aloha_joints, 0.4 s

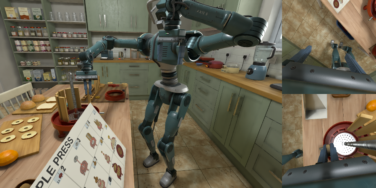R joints 94 17 -111 63 -64 51 149, 607 -26 219, 16 42 -90, 93 -36 0, 10. L joints 125 73 -96 122 114 -107 52, 329 307 420, 0 0 -100, 0 -100 0, 110. Torso joints 465. Base. Camera 791 734 490, -55 -76 -35, -81 58 2
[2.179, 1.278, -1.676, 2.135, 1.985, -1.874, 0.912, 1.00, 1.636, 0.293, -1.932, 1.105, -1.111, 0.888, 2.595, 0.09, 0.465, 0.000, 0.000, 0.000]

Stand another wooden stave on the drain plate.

[2.179, 1.277, -1.676, 2.134, 1.985, -1.873, 0.912, 1.00, 1.618, 0.289, -1.935, 1.096, -1.115, 0.875, 2.588, 0.00, 0.465, 0.000, 0.000, 0.000]
